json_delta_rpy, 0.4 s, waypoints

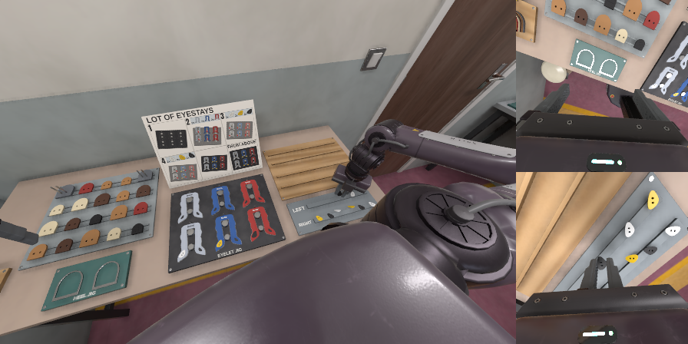R 239 -492 50, 0 0 -100, -88 -48 0, 15. L 445 360 274, 0 0 -100, 0 -100 0, 110. Base. Head -31 53. Camera 116 -40 632, 52 -32 -80, -52 -85 0

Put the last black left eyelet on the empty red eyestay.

{"right": {"position": {"x": 70.5, "y": 127.7, "z": 7.6}, "rotation": {"roll": -0.1, "pitch": 0.2, "yaw": 0.5}, "grip": 0.07}, "left": {"position": {"x": 1.1, "y": 0.5, "z": -0.6}, "rotation": {"roll": -0.1, "pitch": 0.0, "yaw": 0.0}}, "base": {"forward": 0.0, "left": -0.1, "turn_left": 0.0}}
